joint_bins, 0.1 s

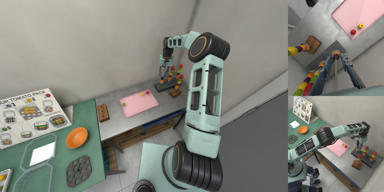R joints 7 54 26 65 -23 66 14, 657 73 155, 0 0 -100, -9 100 0, 35. Torso joints 406. Camera -6 145 715, 60 8 -79, 14 -99 0

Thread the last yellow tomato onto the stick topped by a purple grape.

128 125 128 129 129 130 128 64 128
